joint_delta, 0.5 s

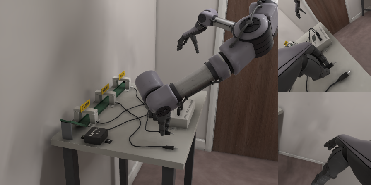R joints 17 -8 85 -8 -65 1, 584 -215 134, 0 0 -100, 100 0 0, 96, tips 15 -12 123, 26 105 124, 5 106 125, -16 106 122, -40 102 103. L joints -7 51 45 -81 78 56, 282 543 50, -4 -1 -100, -32 95 1, 6, tips 15 -37 124, 21 -59 126, 5 -56 125, -12 -42 56, -28 -39 51. Torso joints 636. Base. Camera -185 1342 556, 54 -76 -37, -81 -58 0

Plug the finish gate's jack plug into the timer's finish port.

R500500500499500500500 L455530562551490514494t502483494i499509497m500508496r500500500l500500500
